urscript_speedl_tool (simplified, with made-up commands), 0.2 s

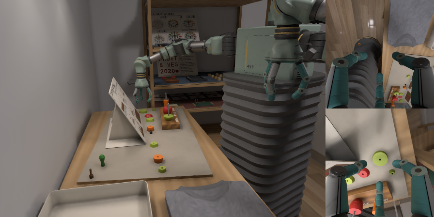R -146 407 1477, 1 100 0, 73 0 68, 68, tips 0 -42 147, 37 21 147, -36 21 147. L 328 165 633, 0 100 0, -77 0 -64, 66, tips 0 41 146, 36 -21 146, -35 -20 146. Base. Camera 1306, -1 30 95, 100 3 0

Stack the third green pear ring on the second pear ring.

right: speedl(in_tool([0.004, 0.001, 0.064, 0.00, 0.00, 0.00]), a=5)
right: rq_move(134)
right: set_thumb([0.000, 0.000, 0.000])
right: set_index([0.000, 0.000, 0.000])
right: set_middle([0.000, 0.000, 0.000])
left: speedl(in_tool([0.000, 0.000, 0.000, 0.00, 0.00, 0.00]), a=5)
left: rq_move(137)
left: set_thumb([0.000, 0.000, 0.000])
left: set_index([0.000, 0.000, 0.000])
left: set_middle([0.000, 0.000, 0.000])
set_base([0.000, 0.000, 0.00])
